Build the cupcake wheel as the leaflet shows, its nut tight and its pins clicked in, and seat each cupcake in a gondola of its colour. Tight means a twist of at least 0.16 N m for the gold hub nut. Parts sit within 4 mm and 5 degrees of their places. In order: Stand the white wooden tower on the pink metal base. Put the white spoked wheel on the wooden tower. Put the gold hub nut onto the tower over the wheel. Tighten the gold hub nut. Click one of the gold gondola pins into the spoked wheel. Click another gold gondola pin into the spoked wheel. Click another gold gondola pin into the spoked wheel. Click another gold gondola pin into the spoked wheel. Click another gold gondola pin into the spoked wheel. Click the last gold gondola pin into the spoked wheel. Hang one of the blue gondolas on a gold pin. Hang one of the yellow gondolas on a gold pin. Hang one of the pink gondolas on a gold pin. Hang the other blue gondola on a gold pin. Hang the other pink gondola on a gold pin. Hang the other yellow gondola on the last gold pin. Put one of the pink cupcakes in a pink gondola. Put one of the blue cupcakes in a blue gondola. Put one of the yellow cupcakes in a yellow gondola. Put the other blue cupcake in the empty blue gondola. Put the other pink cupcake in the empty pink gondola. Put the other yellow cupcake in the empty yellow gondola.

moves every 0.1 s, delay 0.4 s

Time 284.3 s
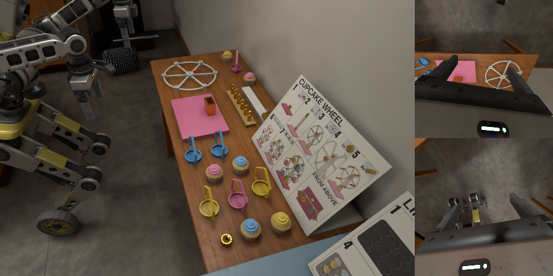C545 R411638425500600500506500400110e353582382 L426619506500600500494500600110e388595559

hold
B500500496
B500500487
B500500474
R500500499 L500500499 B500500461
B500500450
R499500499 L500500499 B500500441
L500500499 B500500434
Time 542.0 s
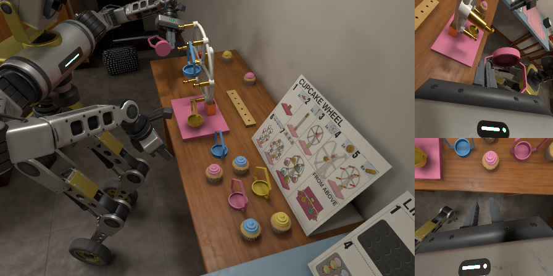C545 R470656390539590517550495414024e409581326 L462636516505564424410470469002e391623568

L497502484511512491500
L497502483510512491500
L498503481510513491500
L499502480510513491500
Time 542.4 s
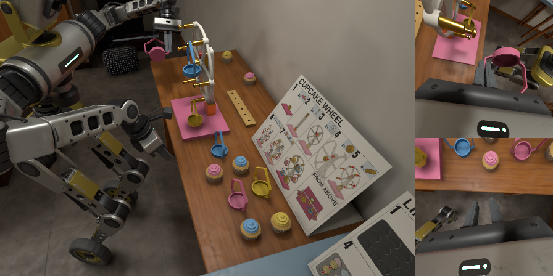C545 R470656390539590517550495414024e409581326 L460637510502576435402488484002e395620569

L500502479510512491500
L501502478510512491500
L502502477511512492500
L503502476511512492500
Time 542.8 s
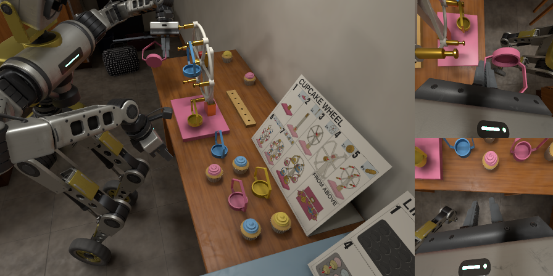C545 R470656390539590517550495414024e409581326 L459638502501585448400503503002e402614570

L504502475511512491500
L505502475511513491500
L506502474510513492500e536463480
L507502473510512492500e536463476
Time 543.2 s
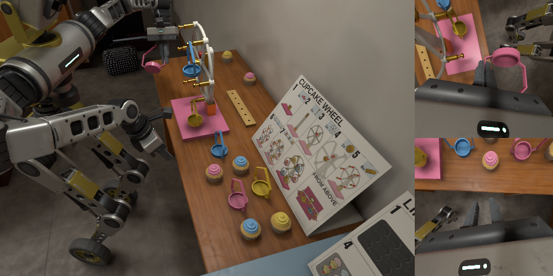C545 R470656390539590517550495414024e409581326 L460639493504592460403513520002e414603568

L507501472511512491500
L508502471511512491500
L509501471511512491500
L509501471511512492500
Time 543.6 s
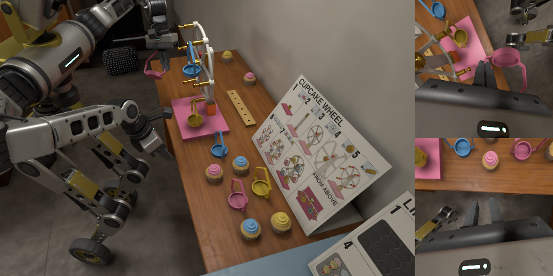C545 R470656390539590517550495414024e409581326 L462640482510596475411520542002e431588560

L509501471511512492500
L510501471511512492500e522478452
L510501470511513492500e518480450
L511501470511513491500
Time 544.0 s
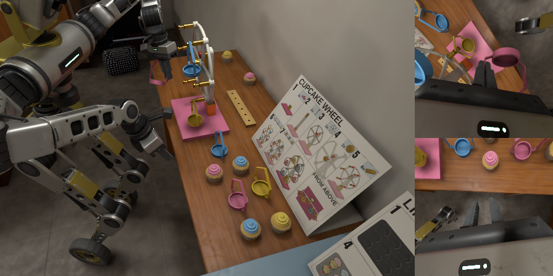C545 R470656390539590517550495414024e409581326 L466641469520598490424522561002e446574542

L512501469511512491500
L513501469511512492500
L513501468511513492500
L514501468510512492500
